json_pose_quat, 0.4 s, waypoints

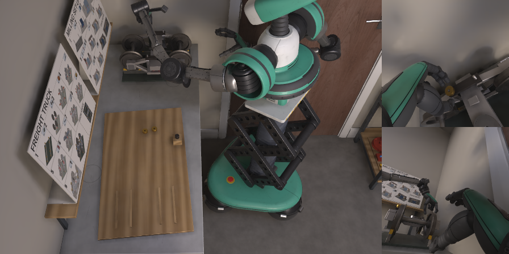R 363 -97 90, 70 69 -15, 29 -9 95, 96, tips 15 -12 123, 21 106 124, 4 106 125, -13 107 122, -28 104 102. L 660 77 152, 0 0 -100, -65 76 0, 35, tips 14 -22 124, 24 -72 125, 7 -72 125, -10 -41 61, -22 -39 57. Base. Camera -401 1117 1299, 37 -48 -79, -79 -61 -1
{"right": {"position": [0.363, -0.097, 0.090], "rotation": [0.169, 0.383, 0.653, 0.631], "gripper": 0.096, "thumb": [0.015, -0.012, 0.123], "index": [0.021, 0.106, 0.124], "middle": [0.004, 0.106, 0.125], "ring": [-0.013, 0.107, 0.122], "little": [-0.028, 0.104, 0.102]}, "left": {"position": [0.660, 0.077, 0.152], "rotation": [0.000, -0.344, 0.939, -0.002], "gripper": 0.035, "thumb": [0.014, -0.022, 0.124], "index": [0.024, -0.072, 0.125], "middle": [0.007, -0.072, 0.125], "ring": [-0.010, -0.041, 0.061], "little": [-0.022, -0.039, 0.057]}, "base": [0.000, 0.000, 0.000]}

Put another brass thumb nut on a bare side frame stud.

{"right": {"position": [0.363, -0.097, 0.091]}, "left": {"position": [0.623, 0.109, 0.184], "rotation": [0.024, -0.301, 0.953, 0.015], "gripper": 0.036, "thumb": [0.014, -0.021, 0.125], "index": [0.024, -0.073, 0.125], "ring": [-0.010, -0.041, 0.064], "little": [-0.021, -0.039, 0.059]}}
